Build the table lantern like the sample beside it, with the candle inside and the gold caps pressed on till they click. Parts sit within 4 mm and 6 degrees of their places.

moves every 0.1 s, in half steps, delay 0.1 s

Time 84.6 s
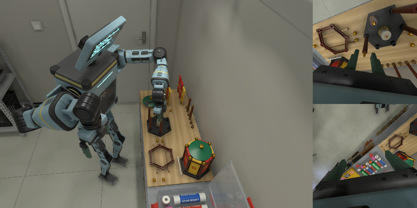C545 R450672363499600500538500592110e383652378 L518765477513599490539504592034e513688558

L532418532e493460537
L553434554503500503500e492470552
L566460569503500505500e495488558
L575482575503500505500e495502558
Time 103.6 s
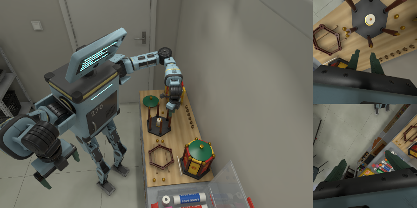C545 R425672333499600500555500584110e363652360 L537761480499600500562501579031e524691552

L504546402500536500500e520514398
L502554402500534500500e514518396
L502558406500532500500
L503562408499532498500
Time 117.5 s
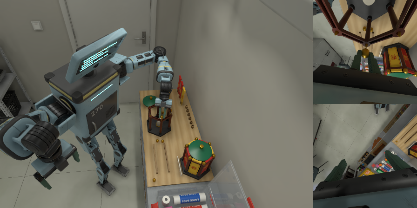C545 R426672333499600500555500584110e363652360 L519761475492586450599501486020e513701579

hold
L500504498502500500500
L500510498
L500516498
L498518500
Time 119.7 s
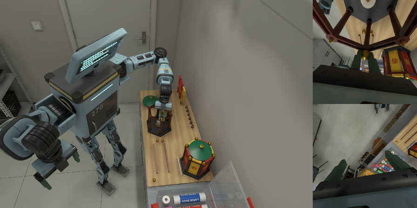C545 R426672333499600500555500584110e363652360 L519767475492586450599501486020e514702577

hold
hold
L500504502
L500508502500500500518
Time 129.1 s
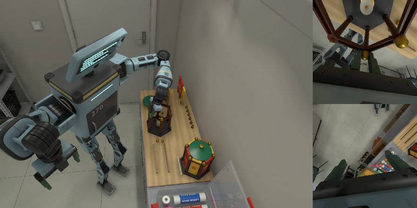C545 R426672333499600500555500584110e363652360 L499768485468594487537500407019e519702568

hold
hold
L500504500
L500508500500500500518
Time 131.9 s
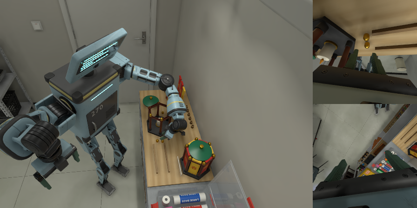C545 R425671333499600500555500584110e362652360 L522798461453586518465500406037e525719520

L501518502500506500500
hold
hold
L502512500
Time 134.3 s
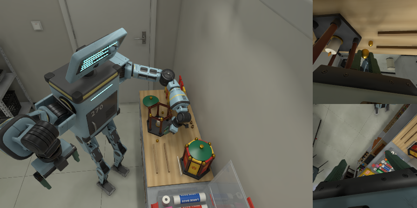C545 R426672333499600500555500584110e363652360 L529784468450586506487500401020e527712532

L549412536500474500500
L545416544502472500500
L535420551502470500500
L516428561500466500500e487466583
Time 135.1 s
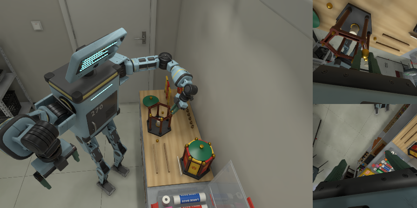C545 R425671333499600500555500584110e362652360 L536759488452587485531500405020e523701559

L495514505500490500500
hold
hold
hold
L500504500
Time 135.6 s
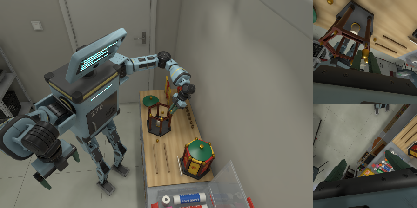C545 R425672333499600500555500584110e363652360 L535761489453586481537500407020e521702565

L500510500500498500500
L500516500
L500520500
L500520500
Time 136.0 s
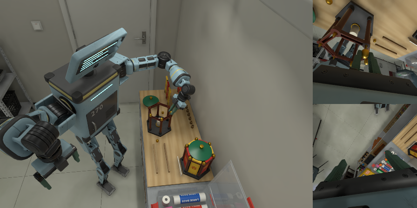C545 R426672333499600500555500584110e363652360 L535764489453586481538500408020e521703564

L500518500
L500520500
L500522500
L500528502502500500500
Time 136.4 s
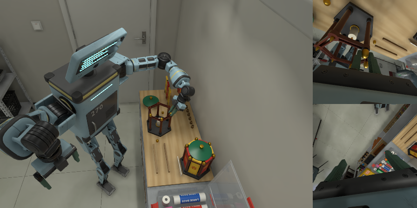C545 R425671333499600500555500584110e362652360 L535766489453586480538500407020e521704564

L500536502
L500534502
hold
hold
L500516502
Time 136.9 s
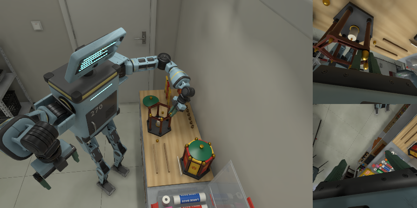C545 R425672333499600500555500584110e363652360 L535768489453586481538500408020e521705563

L500506502
L500498502
L500494500
L498492500
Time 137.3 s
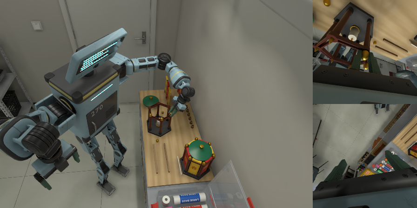C545 R426672332499600500555500584110e363652360 L535768489453586481538501407020e521705564

hold
hold
hold
L502488500e500488498
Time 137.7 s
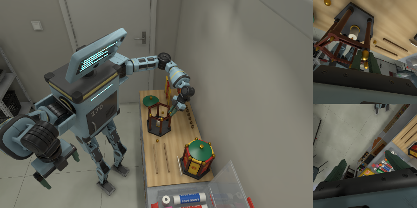C545 R425671333499600500555500584110e362652360 L535767489453586481538500407020e521705564

L500478500
L500474498
L498480500
L500488500
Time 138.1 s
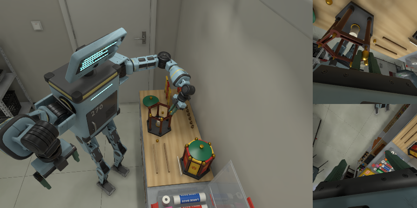C545 R425672333499600500555500584110e362652360 L535762489453586481538500407020e521702564

hold
hold
hold
L500508500
L500516500
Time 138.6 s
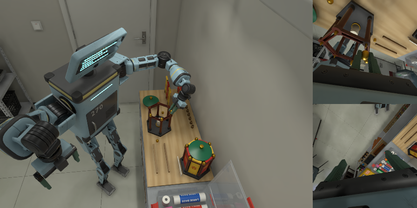C545 R425672333499600500555500584110e362652360 L535761489453586481538500407020e521702564

L500522500
L500524500
L500520500
L500516500
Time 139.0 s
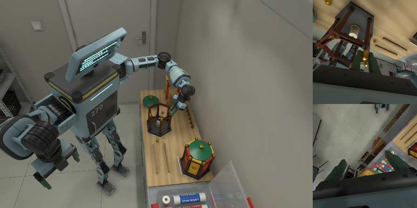C545 R426672333499600500555500584110e362652360 L535766489453586481538501407020e521704564

L500510500
L500506500500500500510
hold
hold
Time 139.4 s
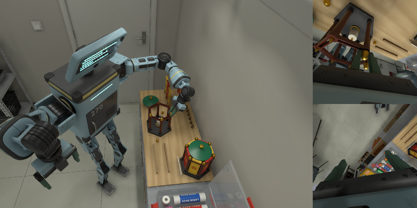C545 R425672333499600500555500584110e362652360 L535768489453586481538500407030e521705564

hold
L500500500500500498500
L502496500505500487500
L502490500510500474500
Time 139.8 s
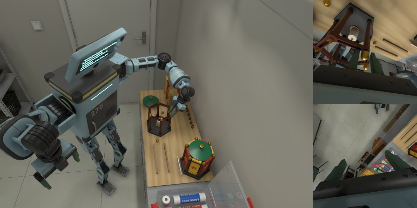C545 R426672333499600500555500584110e362652360 L535768489455587482538500407030e521704564

L502486500512500468500
L502484500512500468500
L504484501514500468500
L504484501514500468500e500476498
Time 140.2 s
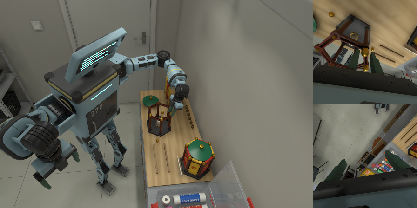C545 R425672333499600500555500584110e362652360 L536765489476597490538500407030e520701566

L504484501512500468500
L504484501511500470500
L502490500508500481500
L500496500
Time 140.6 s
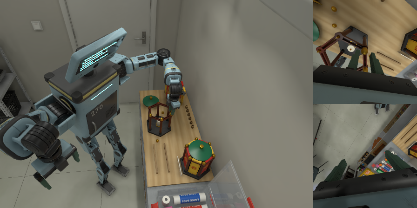C545 R425672333499600500555500584110e363652360 L537761489498600499538499407030e520697565

hold
L500500500500500500470
hold
hold
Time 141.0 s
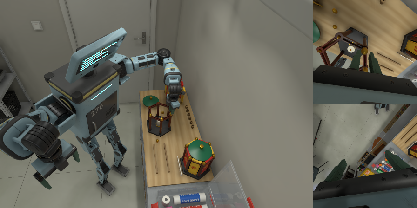C545 R426672333499600500555500584110e363652360 L537761489500600500538500407015e520696565

hold
L500502500
L500514502
L500524502
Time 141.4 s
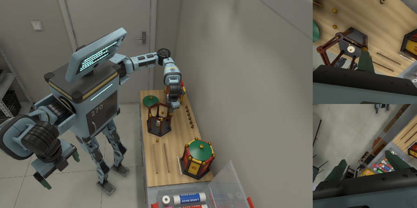C545 R425672333499600500555500584110e362652360 L536762489500600500538500407000e520697565

L500524500
L500528502
L499530504
L499528504
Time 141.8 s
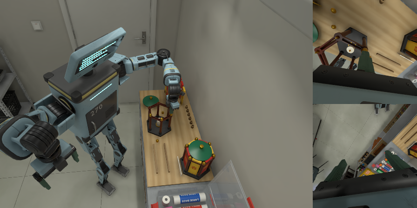C545 R425672333499600500555500584110e362652360 L537763489501600499538499407000e520697565

hold
hold
L499512504
L499500504501502502529
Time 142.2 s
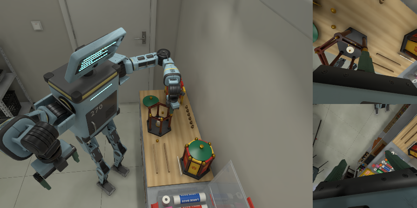C545 R425672332499600500555500584110e363652360 L537763489500600499538499407000e520697564

L500496502
hold
hold
hold
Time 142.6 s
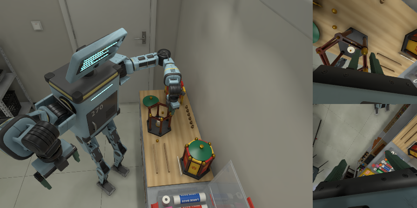C545 R426671333499600500555500584110e363652360 L536762489500600500537500407029e521697565

hold
L502504500
L502512500
L500522500
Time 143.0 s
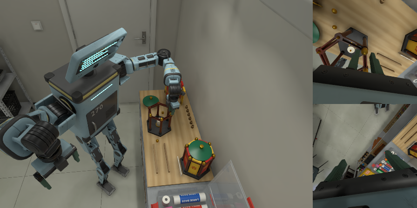C545 R426672333499600500555500584110e362652360 L537762489500600500537500407029e520697565

L498526500
L500526500
L500518500
L500510500
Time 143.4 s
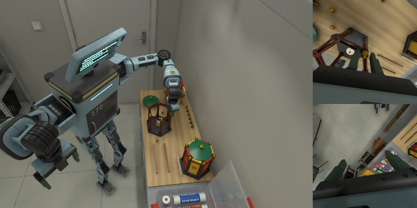C545 R425672333499600500555500584110e362652360 L537768489499600500537500407029e521699564

hold
hold
L500500500500500500471
hold
hold
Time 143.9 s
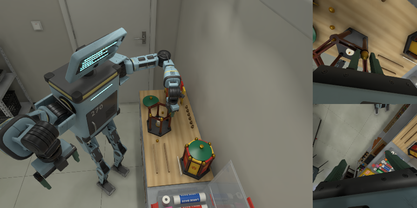C545 R425672333499600500555500584110e362652360 L536768489500600500537500407021e521699564

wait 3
L500498500
L500494500
L500494500
hold
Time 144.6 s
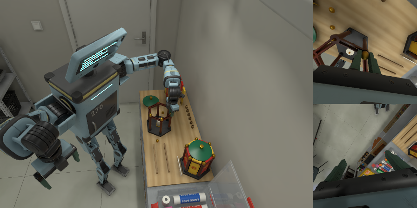C545 R426672333499600500555500584110e362652360 L537768489500600500537500407020e521699564

hold
L500504500
L500508500500500500518
hold
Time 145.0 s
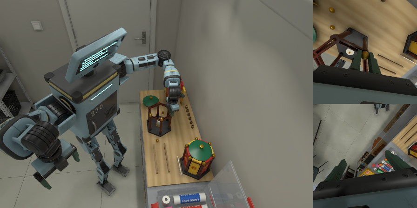C545 R425672333499600500555500584110e362652360 L537768489500600500537500407022e521699564

hold
hold
L500498500
L500482500e500486500
L500462498
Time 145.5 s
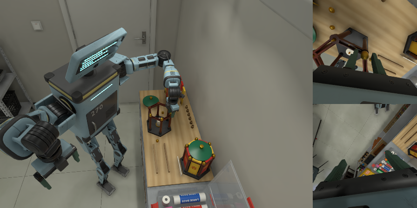C545 R426672333499600500555500584110e362652360 L537768489500600500537500407038e521700564

L501448494502498500500
L504444484502496499500
L513464464506490493500
L517494444509486488500
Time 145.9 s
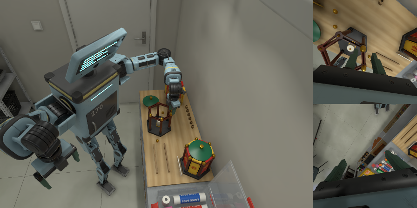C545 R425671333499600500555500584110e363652360 L537757487501600501539500408038e521695563

L515528429512480482500
L508554424515476481500e525504393
L494570429515476479500
L481578440515476479500
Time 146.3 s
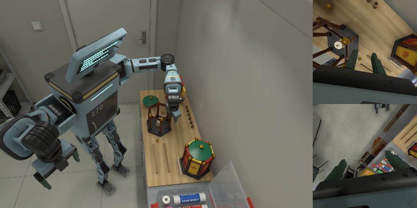C545 R426672332499600500555500584110e363652360 L539767470514598514555504417038e527696538

L467584455513476478500
L456586467513476478500
L446584477513478480500
L438582485512480482500e485544423
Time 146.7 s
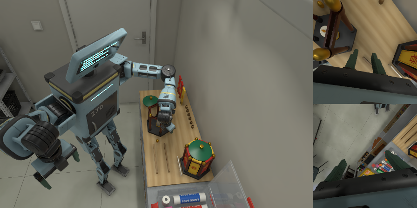C545 R426672333499600500555500584110e363652360 L532783463524594526568503426038e527702523

L435574495512482484500
L438566502510484486500
L448552504506486491500
L464534504505490495500
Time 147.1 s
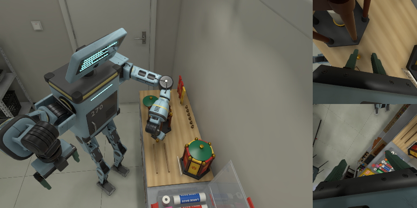C545 R425672333499600500555500584110e363652360 L518798462530588537577501436038e524712508

L483516502503496497500
L494506501
hold
hold
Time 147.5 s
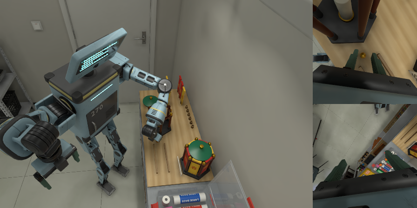C545 R425672333499600500555500584110e363652360 L515801462531587539579500438038e522716505

L500512502
L499526504
L500538502
L500540500
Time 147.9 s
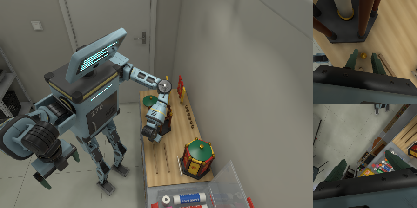C545 R426672333499600500555500584110e363652360 L514805463530587539579500438038e522718505

L500532500
L500520500
L500510500
hold
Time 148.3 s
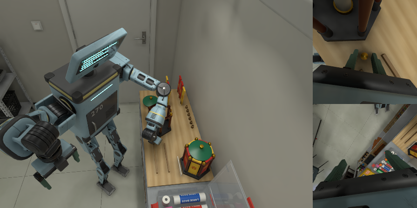C545 R425672333499600500555500584110e363652360 L514811463530587539579500438038e520723504

hold
L500500500500500500462
hold
hold
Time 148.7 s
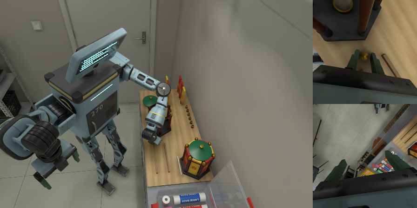C545 R425672333499600500555500584110e363652360 L514811463530587539579500438025e520723504

hold
L500496500
L500478500
L500456500500498500500e509468504
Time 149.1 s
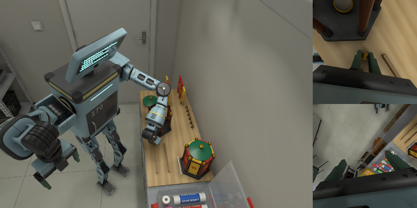C545 R426672333499600500555500584110e363652360 L514810463530587539579500438020e520723504

L500430502500494500500e514454510
L497410503500488500500e515448516
L496400507500484500500e514446520
L495396511502484500500e513444522
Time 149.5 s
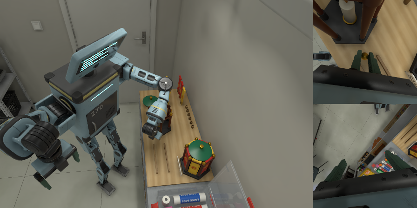C545 R425672333499600500555500584110e363652360 L514794463528587540582500443020e523714506

L492400519501482502500e511442525
L490400524500480500500e509426525
L488402532500478500500e504420528
L482408543502474500500e500418535
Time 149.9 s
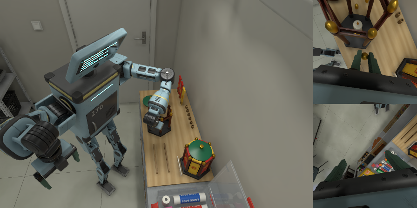C545 R426672333499600500555500584110e363652360 L512770469521587544590500457020e526696513

L478418557502468500500e501430548
L474434568502466500500e503454564
L472458578501464502500e503478573
L471474579500464500500
